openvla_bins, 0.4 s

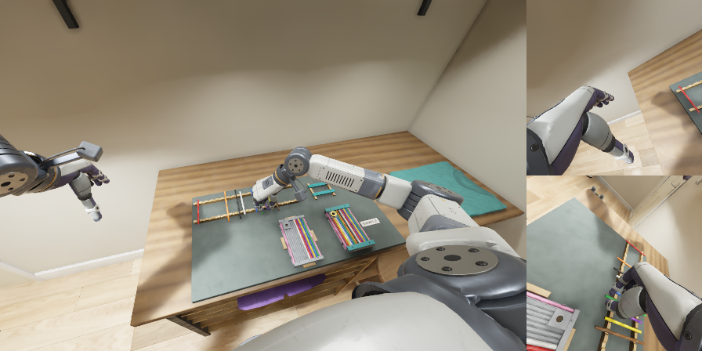R 8 114 673, 4 67 74, -99 14 -7, 1, tips 16 35 125, 16 59 126, 6 44 74, -10 40 66, -21 39 60. L -391 50 456, 0 70 71, 42 65 -64, 96, tips 15 12 123, 21 -106 124, 4 -106 125, -13 -107 122, -28 -104 102. Base. Camera 1429, 0 -70 -71

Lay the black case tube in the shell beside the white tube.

70 102 155 120 121 128 3 128 128 128 128 128 128 128 128 128 128 128 128 128 128 128 128 128 128 128 128 128 255 128 128 128 128 128 128 128 128 128 128 128 128 128 128 128 128 128 128
